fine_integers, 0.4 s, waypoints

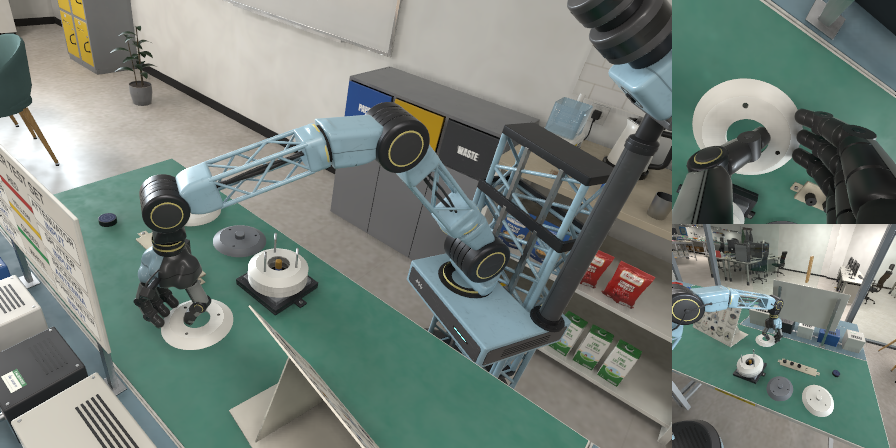R 857 -16 71, 1 0 -100, 79 -61 0, 34, tips 0 -30 175, 30 22 178, 0 27 178, -30 23 178. Base. Camera 904 725 826, -39 -72 -57, -91 40 12
85733,-1608,7064,-28193,-13838,-109,3367,0,-2959,17525,3034,2220,17769,0,2739,17809,-3034,2345,17756,0,0,0

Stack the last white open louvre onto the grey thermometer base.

79650,-4922,15978,-29303,-11133,-68,1876,0,-2153,17329,3034,1734,17577,0,1972,17636,-3034,2024,17642,-3,3,2
